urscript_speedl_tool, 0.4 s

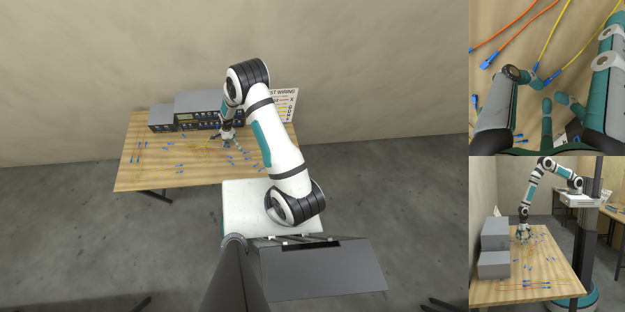R -44 920 531, 0 100 0, 40 0 92, 26, tips 0 -21 133, 111 -36 131, 12 17 133, -12 17 133, -113 -37 129. Base. Camera 950, 0 91 41, 100 0 0

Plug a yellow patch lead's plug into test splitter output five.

speedl(in_tool([0.006, -0.001, -0.007, 0.02, -0.07, -0.43]), a=5)
rq_move(215)
set_thumb([0.000, 0.003, -0.001])
set_index([0.000, 0.000, 0.000])
set_middle([0.000, 0.000, 0.000])
set_ring([0.000, 0.000, 0.000])
set_little([0.000, 0.000, 0.000])
set_base([0.000, 0.000, 0.000])
